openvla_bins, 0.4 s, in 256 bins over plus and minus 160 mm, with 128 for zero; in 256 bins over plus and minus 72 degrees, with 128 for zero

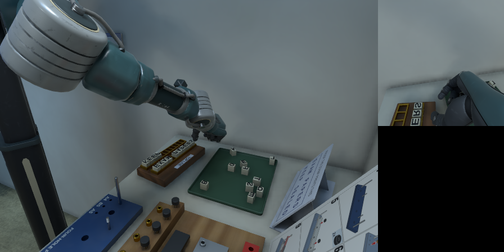R 39 32 769, -30 56 77, 82 -26 51, 15, tips 15 26 124, 16 68 125, 6 44 74, -10 40 66, -21 39 59. Base. Camera 439, -2 -91 -41

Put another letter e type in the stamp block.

179 134 120 111 87 84 38 128 128 128 128 128 128 128 128 128 128 128 128 128 128 128 128 128 128
